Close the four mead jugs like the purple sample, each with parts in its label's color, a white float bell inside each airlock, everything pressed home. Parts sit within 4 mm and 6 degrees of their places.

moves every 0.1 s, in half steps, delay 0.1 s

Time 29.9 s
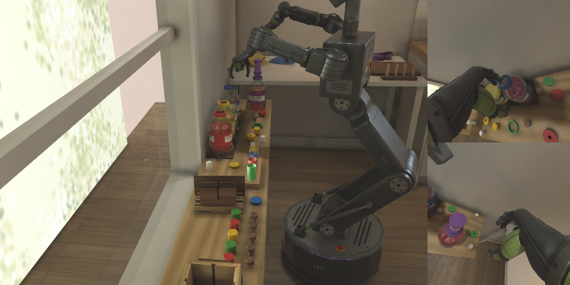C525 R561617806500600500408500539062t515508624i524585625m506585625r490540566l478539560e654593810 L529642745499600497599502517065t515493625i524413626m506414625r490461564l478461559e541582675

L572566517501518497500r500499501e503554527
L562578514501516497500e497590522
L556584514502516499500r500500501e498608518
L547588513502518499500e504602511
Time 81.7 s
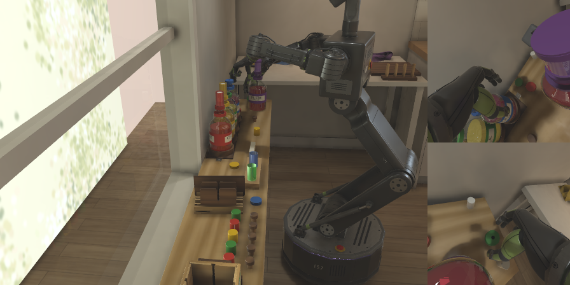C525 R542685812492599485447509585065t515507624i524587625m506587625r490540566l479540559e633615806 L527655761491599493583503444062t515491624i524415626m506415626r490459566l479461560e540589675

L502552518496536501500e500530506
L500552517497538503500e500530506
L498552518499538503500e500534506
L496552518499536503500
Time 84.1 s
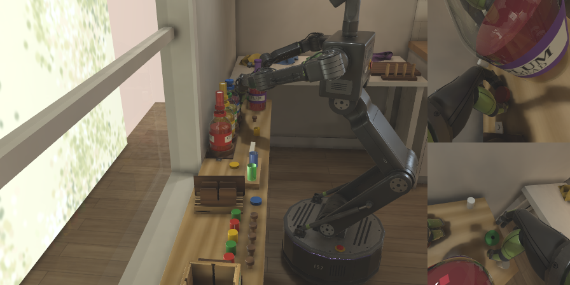C525 R542685812492599485447509585065t515507624i524587625m506587625r490540566l479540559e633615806 L523698776481598498512501401039t515481624i524425626m506428626r490459566l479461560e548628681

Lt500501500i500506500m500500499
Li500506500
L502496495i500506500
L502476495i500507499
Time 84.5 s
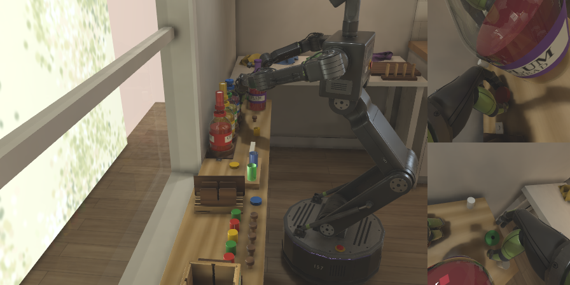C525 R542685812492599485447509585065t515507624i524587625m506587625r490540566l479540559e633615806 L523697776481598498512501401039t515483625i524430626m506429625r490459566l479461560e548628681

L502450493t500493499i499503499m500502500r500500499
L505420483501496502500t501486498i499504499m500504499r500500497l500500498
L510402469503490501500i499503499
L514398455504488501500t501491499i499505499r500500497l501500497
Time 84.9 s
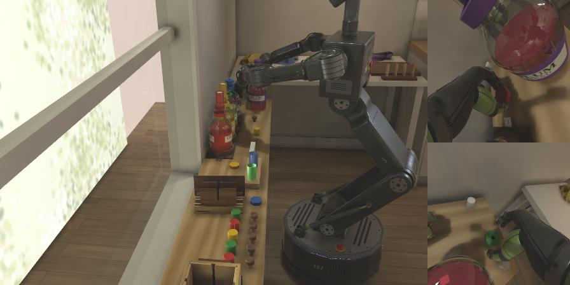C525 R542685812492599485447509585065t515507624i524587625m506587625r490540566l479540559e633615806 L524682773480598498515502401036t515480624i524430626m506429625r490459564l479461558e541620674

L515402446503488501500t501490498i499507498m500504499r500500497
L516406442503488501500t501488498i499508498m500505499r500500497l501500498e466448444
L515408435503488501500t501486497i499508498m500506498r500500497l500500498e470450438
L515414427502488499500t502484497i499509498m500506498r500500497l500500498e474456433
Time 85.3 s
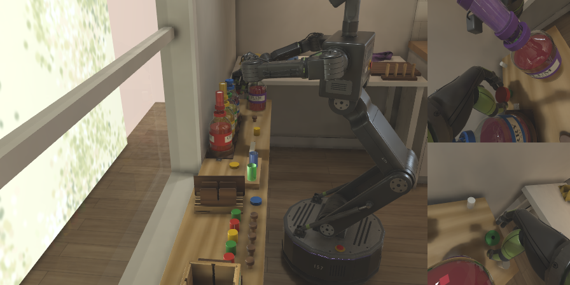C525 R542685812492599485447509585065t515507624i524587625m506587625r490540566l479540559e633615806 L527662760479598500524505403035t515480624i524430626m506430625r490460561l479461555e532610660

L513418423502488499500t502483497i499510498m500507498l500500498e479454433
L511424418503488501500r500499497l500499498
L510428414503488501500l500499498
L508430413504488499500l500499498
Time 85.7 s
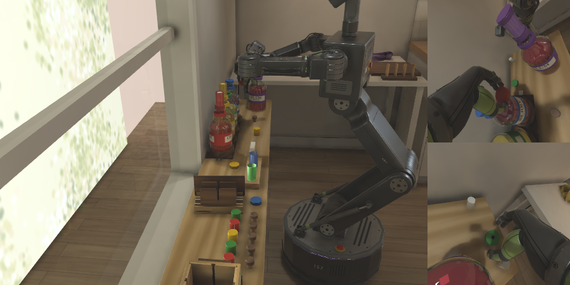C525 R542685812492599485447509585065t515507624i524587625m506587625r490540566l479540559e633615806 L528645743477597501533508406035t515480624i524430626m506430625r490459557l479460553e528601645

L504434408502488499500
L500440404503488501500r499499499l500499499
L500446403503490501500
L494450398502490499500e514478408
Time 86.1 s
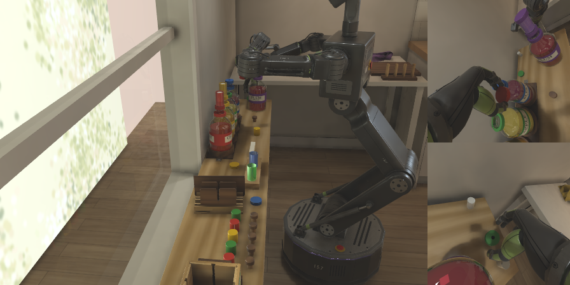C525 R542685812492599485447509585065t515507624i524587625m506587625r490540566l479540559e633615806 L528632723476597502541511409035t515480624i524431626m506430625r490458556l478459551e528596626

L490454398502488499500e521480402
L485460395503488501500e529488401
L480466395503488501500
L476472396504488501500
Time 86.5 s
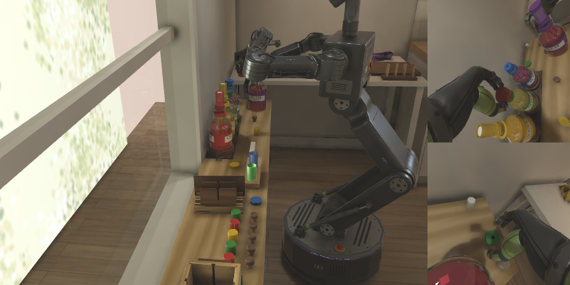C525 R542685812492599485447509585065t515507624i524587625m506587625r490540566l479540559e633615806 L525624703475597502548514413035t515480624i524431626m506430625r490458556l478458551e532593609

L473478397504488501500
L468482397503488501500
L462488399503488501500
L459494400503490501500
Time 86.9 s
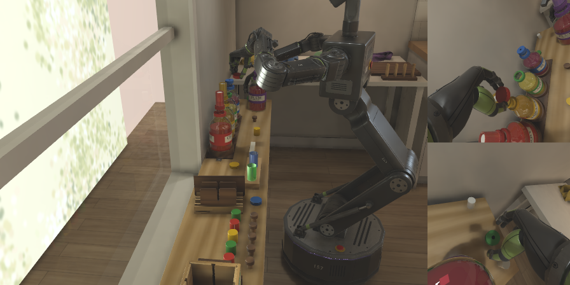C525 R542685812492599485447509585065t515507624i524587625m506587625r490540566l479540559e633615806 L516620678474597502556517419035t515480624i524431626m506430625r490458556l478458551e547596583

L453500402503488501500
L449506403503488501500
L447508410503488503500
L453510427503490503500
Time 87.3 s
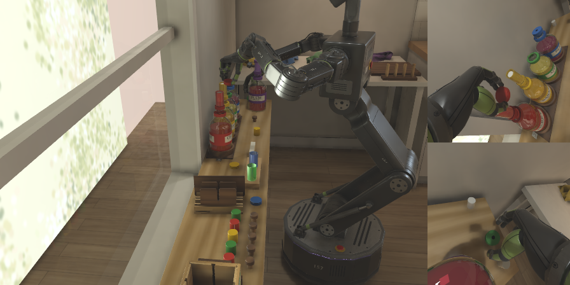C525 R542685812492599485447509585065t515507624i524587625m506587625r490540566l479540559e633615806 L504621658473596502563520425035t515480624i524431626m506430625r490458556l478458551e561599570

L464510447503492501500
L482504472
L497500492
hold
